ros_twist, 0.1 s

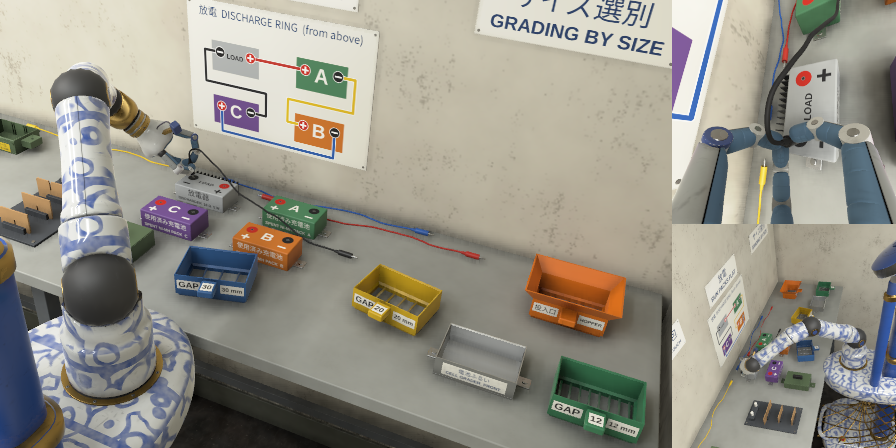R 623 198 924, 45 -56 -69, -65 33 -69, 7, tips 0 -10 130, 17 6 133, -6 -1 130. Base. Camera -572 -617 1690, 79 30 -54, 39 -92 6

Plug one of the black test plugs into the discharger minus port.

twist: {linear: {x: 0.001, y: -0.005, z: 0.000}, angular: {x: 0.00, y: 0.00, z: 0.00}}
gripper: {position: 0.000}
thumb: {thumb_x: 0.000, thumb_y: 0.000, thumb_z: 0.000}
index: {index_x: 0.000, index_y: 0.000, index_z: 0.000}
middle: {middle_x: 0.000, middle_y: 0.000, middle_z: 0.000}
cmd_vel: {linear: {x: 0.000, y: 0.000}, angular: {z: 0.00}}
